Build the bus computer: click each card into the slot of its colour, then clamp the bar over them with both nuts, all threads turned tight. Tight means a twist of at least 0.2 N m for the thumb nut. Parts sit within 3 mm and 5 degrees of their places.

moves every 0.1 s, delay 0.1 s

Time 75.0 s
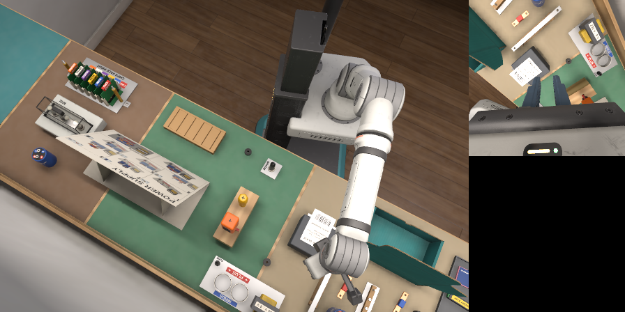C572 R554744257500600500411500454020e584692345

hold
hold
hold
R503508494500491500513 B500500500
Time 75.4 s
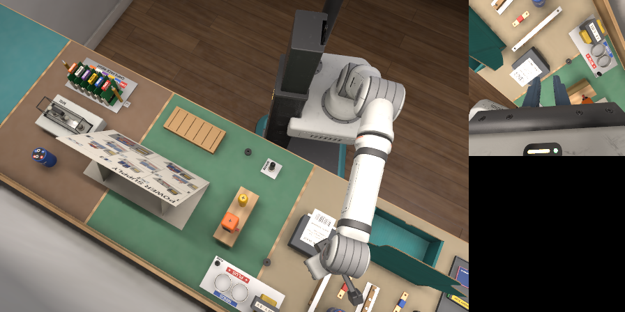C572 R555744257500600500411500454020e584693345

R506517488500481500500
R508524484500466500500
R509523484500454500500
R510523485499448501500
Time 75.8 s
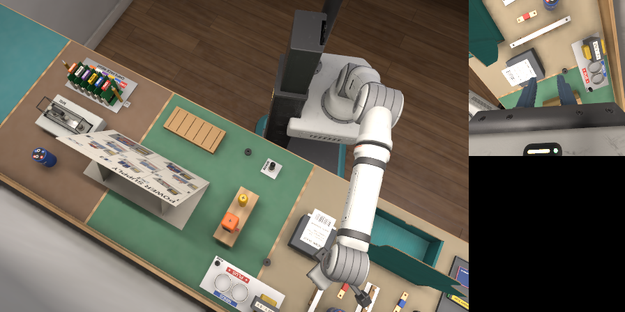C572 R557751252500600500431500428033e584695342

R509523484499447501500
R509524484500446500500
R509524484500446500500
R508524484500446500500
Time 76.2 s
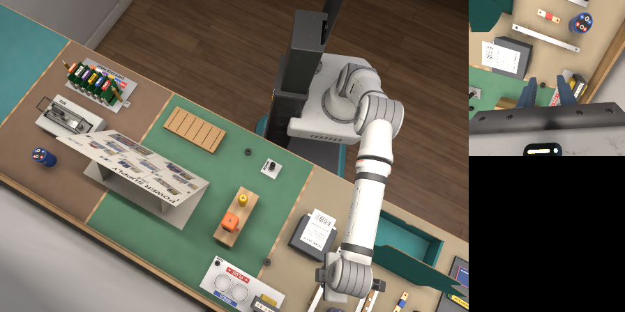C572 R561760246500600500498500400033e585699337

R509523485499446501500
R509524485499446501500
R508526485499449500500
R508532484500461500500
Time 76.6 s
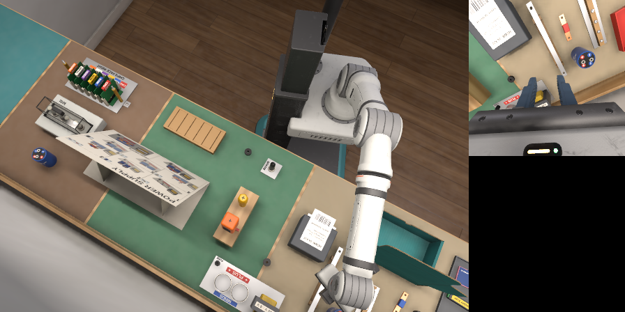C572 R564770240500600500566500425033e586704331

R508539484500475500500
R507539488500488500500
R504531494
R501517499
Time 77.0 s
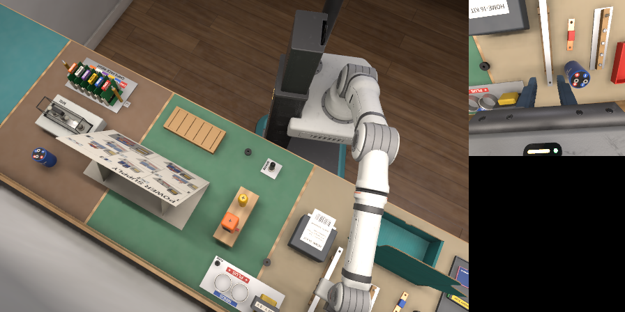C572 R567784235500600501586500449033e586711325

hold
hold
hold
hold
R500511500
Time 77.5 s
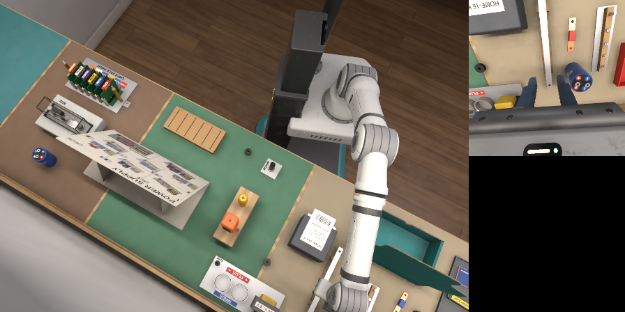C572 R567787235500600500586500449033e586712324

R501522500
R501537500
R502543500
R501545501
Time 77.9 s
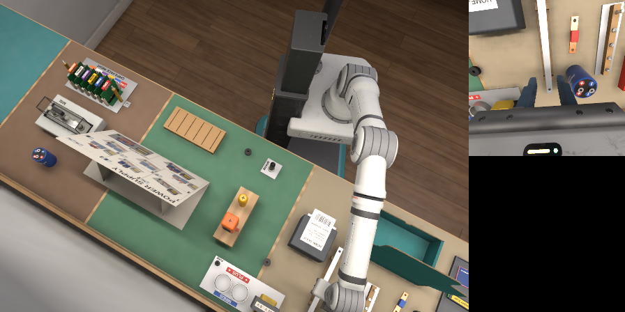C572 R567795234500600500586500449033e586714323

R501540500
R500531500
R500523500
R500512500
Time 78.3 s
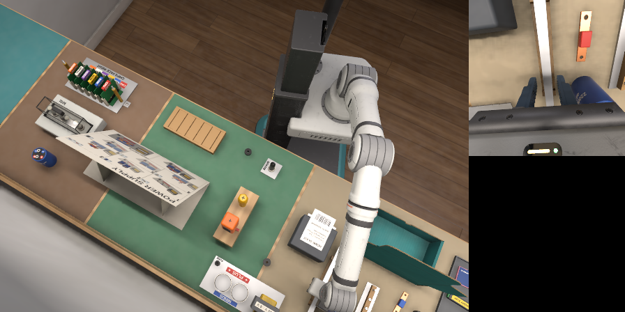C572 R568811235500600500586500449033e586719319

hold
hold
R500499500500500500466
hold
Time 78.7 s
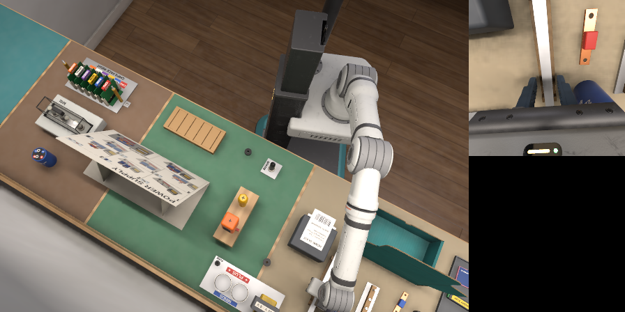C572 R568814235500600500586500449033e586720319

hold
hold
hold
hold
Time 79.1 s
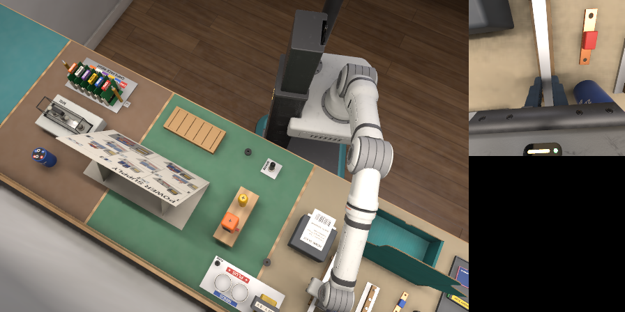C572 R568814235500600500586500449015e586720319

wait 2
R500489500
R500476500
R500460500
R500450500
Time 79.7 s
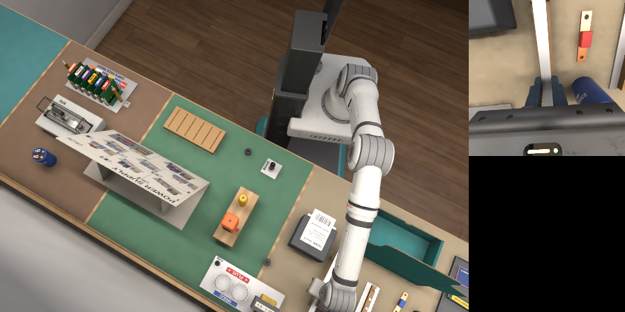C572 R568809235500600500586500449015e586719320

R500441500
R500436500
R500434501
R501434501
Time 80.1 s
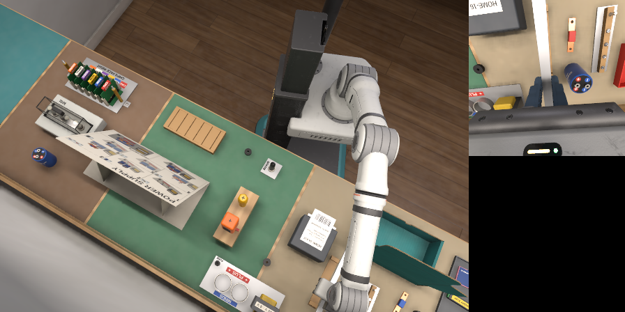C572 R568785235500600500586500449015e587712324

R501434501
R501435502500499500500
R501437506
R502440509
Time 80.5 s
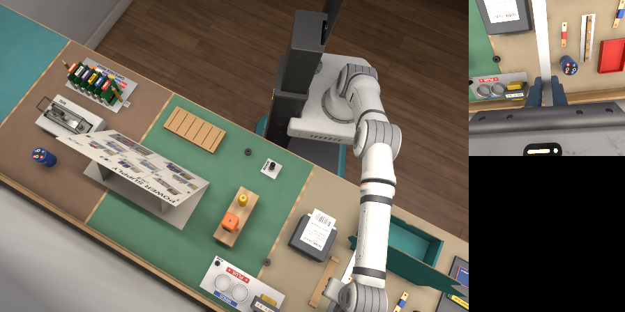C572 R568759235500600500586500450015e587710326

R502450510
R502465508
R501482504
hold
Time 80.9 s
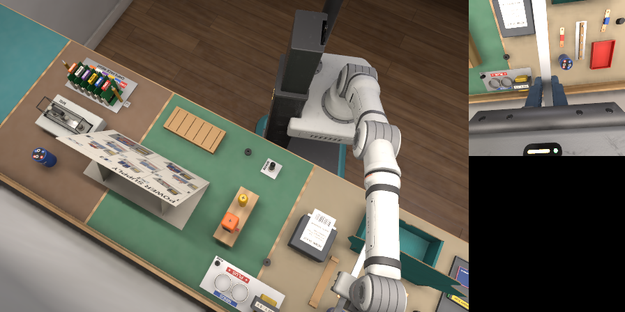C572 R569741239500600500586500450015e587710325

R500500500
hold
hold
B499500498
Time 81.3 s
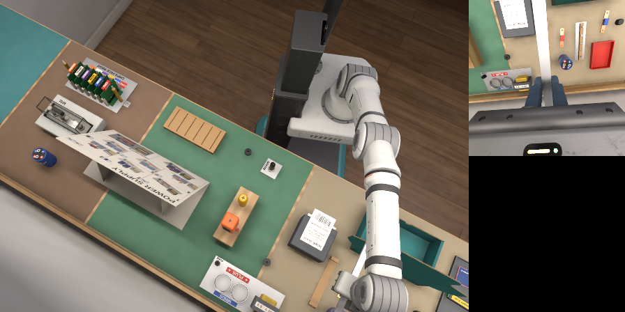C572 R569740239500600500586500450015e587711325

B494500493
B488500485
B481500475
R497500501 B475500465
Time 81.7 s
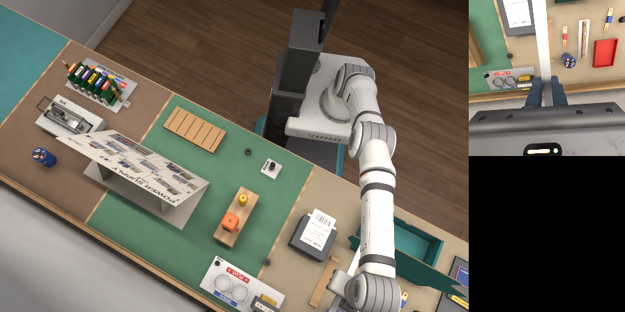C572 R563740240500600500586500448015e584711325

B469501455
B464502446
R499499500 B458503437
R498500500 B453503431
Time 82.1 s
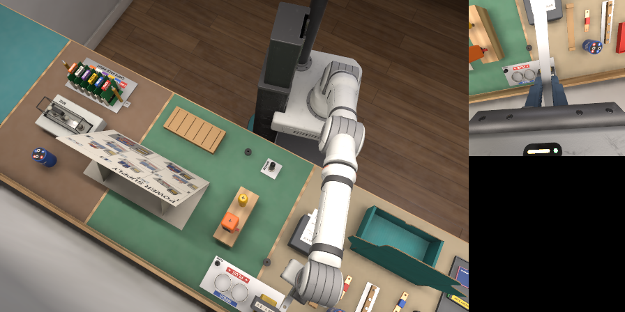C572 R535740245500600500581500441015e566711328

B450504426
R499500501500501500500 B447505420
B446507415
B444508414
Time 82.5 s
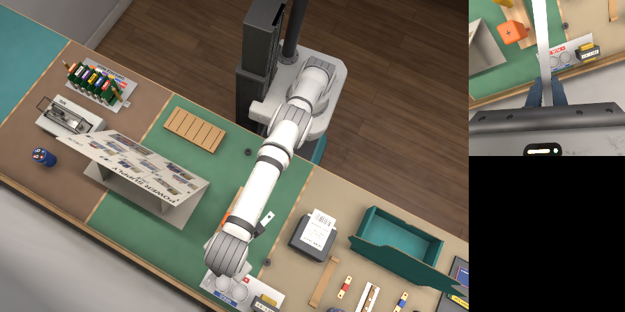C572 R490740260500600500570500428015e535711337

B444509414
B443511419
B445511425
B447512429
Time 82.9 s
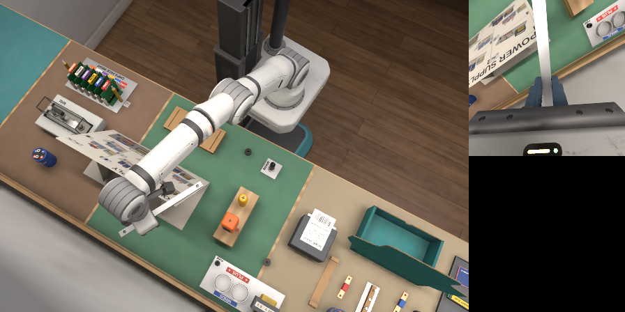C572 R437740289500600500553500415015e498711353

B449515438
R502498501 B451516446
B456516449
B459518458
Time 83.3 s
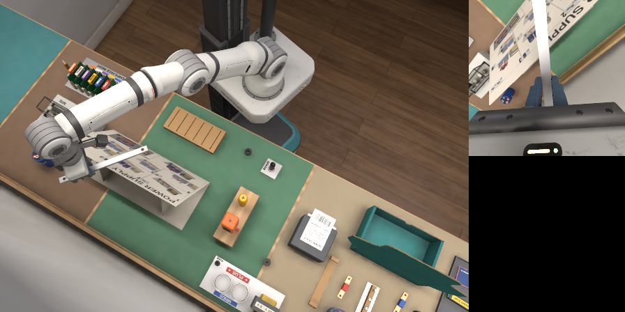C572 R397740320500600500536500407015e468711374

B464518466
B469519473
R501500499 B475520480
R502500499500499500500 B481520489
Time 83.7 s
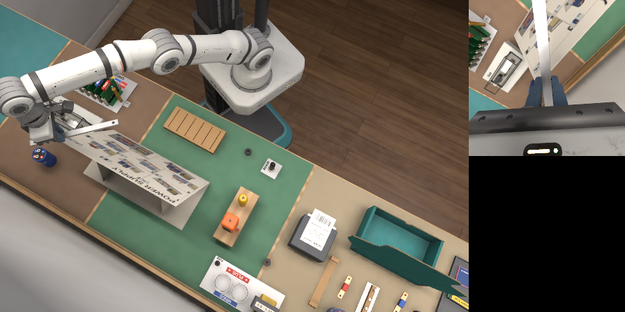C572 R376740343500600500526500403015e451711390

B488521498
hold
R502500498
hold
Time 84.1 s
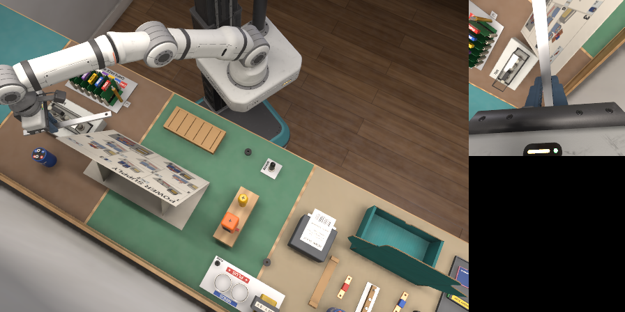C572 R372740348500600500525500403015e447710396

hold
R498500511500501500500 B500500500
R496501523500503500500
R494501541500509500500
